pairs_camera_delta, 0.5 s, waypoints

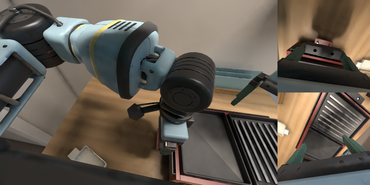R 289 59 258, 1 63 77, 57 63 -52, 110. L 75 116 334, -1 63 77, 12 -77 63, 99. Base. Head 10 50. Camera 430, 0 -64 -77

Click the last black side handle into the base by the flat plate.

R: position x=+0 y=+0 z=+0 rotation rx=+0.0 ry=-0.3 rz=+0.1 | L: position x=+4 y=+3 z=-2 rotation rx=+0.0 ry=+1.3 rz=+1.5 grip=-10 | base forward=+0 left=+0 turn_left=+0.0
